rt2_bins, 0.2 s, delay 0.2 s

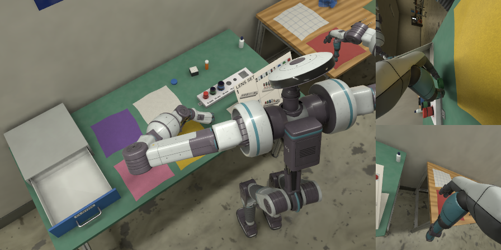R 517 -502 282, 0 0 -100, 99 -15 0, 119, tips 21 -14 152, 30 130 154, 6 130 155. L 470 251 30, 60 -37 -71, 51 86 -1, 18, tips 21 -31 153, 22 -85 155, 9 -55 83. Base. Camera -620 606 1742, 52 -11 -85, -28 -96 -5

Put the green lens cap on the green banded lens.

0 128 128 128 128 128 128 0 128 128 128 128 128 128 128 128 128 124 127 129 139 150 140 249 128 128 128 128 128 128 128 128 128 128 128 128
